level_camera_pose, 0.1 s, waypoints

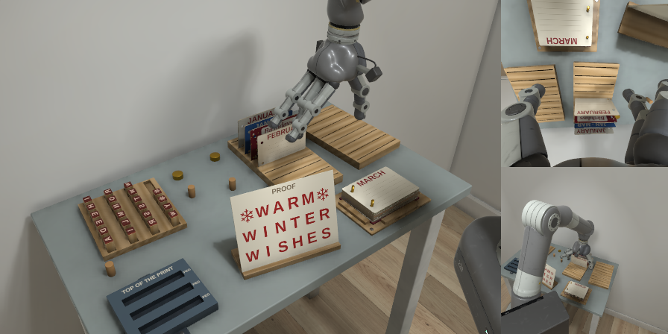R 158 534 872, -5 100 -4, -84 -7 -53, 145, tips 0 -85 176, 30 124 157, 0 83 178, -30 124 157. Base. Camera 692, -1 60 80, 100 2 0
R539633468495600496416493447145t500500500i500500500m500500500r500500500 B500500500

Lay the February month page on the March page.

R527634475495600496416494447146m500499500r500500501 B500500499
